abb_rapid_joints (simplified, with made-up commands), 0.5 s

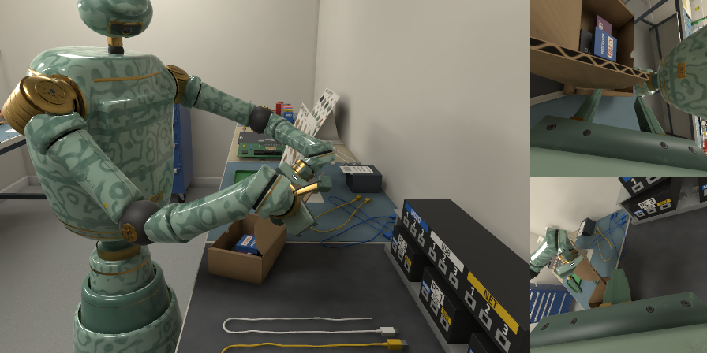R joints 48 0 3 78 96 -121 21, 596 -87 989, 19 82 -54, 66 -51 -55, 0. L joints 72 30 -77 71 154 -113 -15, 440 114 903, -57 -48 -66, -80 16 58, 58. Torso joints 327. Base. Camera 748 -819 1340, -30 89 -34, 94 33 2
T_ROB_R: MoveAbsJ [47.8,-0.2,3.3,78.3,96.0,-121.1,21.4], v10, fine, tool0;
T_ROB_R: g_MoveTo 0.0;
T_ROB_L: MoveAbsJ [71.7,30.4,-77.2,71.3,154.1,-113.0,-15.0], v10, fine, tool0;
T_ROB_L: g_MoveTo 58.4;
Set_torso [327.2];
Set_base [0.0,0.0,0.0];

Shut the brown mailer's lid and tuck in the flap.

T_ROB_R: MoveAbsJ [42.9,11.1,-8.8,104.2,120.5,-133.8,44.2], v300, fine, tool0;
T_ROB_L: MoveAbsJ [71.5,30.0,-77.7,70.6,153.8,-113.3,-14.9], v10, fine, tool0;
T_ROB_L: g_MoveTo 60.4;
